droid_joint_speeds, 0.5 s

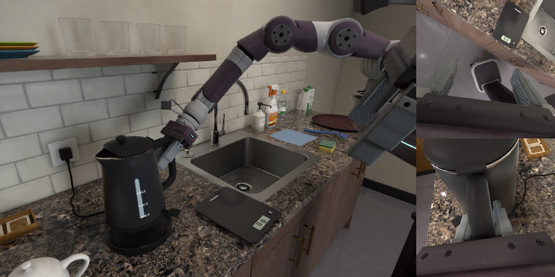R joints 0 69 6 65 91 34 56, 695 -67 190, 54 56 -63, 72 -70 -1, 28. L joints 22 0 0 138 37 40 105, 346 210 386, 27 -31 -91, -44 -88 17, 94. Torso joints 939. Camera 543 503 489, 2 -93 -37, -100 -3 0

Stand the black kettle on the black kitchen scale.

[0.01, 0.00, 0.02, 0.00, 0.06, 0.03, -0.05, 1.00, 0.00, 0.00, 0.00, 0.00, 0.00, 0.00, 0.00, 0.00, 0.000]
